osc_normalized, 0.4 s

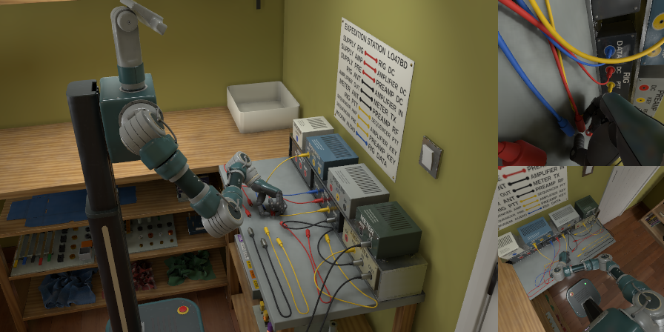R 464 -77 2, -8 -67 -73, 99 -11 -1, 7, tips 18 31 106, 18 64 108, 6 43 74, -10 40 66, -22 39 59. Base. Camera 72 -1411 1031, 19 84 -51, 97 -23 -1

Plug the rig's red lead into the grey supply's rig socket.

[0.012, 0.100, -0.001, 0.000, 0.000, 0.000, 0.84, 0.000, 0.000, 0.000, 0.000, 0.000, 0.000, 0.000, 0.000, 0.000, 0.000, 0.000, 0.000, 0.000, 0.000, 0.000, 0.000, 0.000, 0.000]
